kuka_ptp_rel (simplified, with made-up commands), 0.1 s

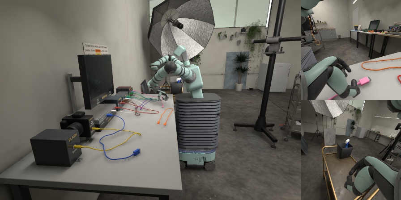R joints 142 84 -127 118 -144 147 -36, 440 -409 142, 29 -41 -87, -82 -57 0, 0, tips 14 32 91, 16 47 91, 5 37 62. L joints 120 84 -125 123 -126 137 18, 341 416 41, 0 67 -74, 100 1 0, 14, tips 14 -21 90, 14 -58 92, 5 -36 62. Torso joints 134. Base. Camera 315 1719 423, 10 -96 -27, -100 -9 -2

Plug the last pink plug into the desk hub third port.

L: PTP_REL {A1 -1.12, A2 0.38, A3 -0.46, A4 -0.83, A5 -0.68, A6 -1.31, A7 -0.23}
L: GRIP(14.4)
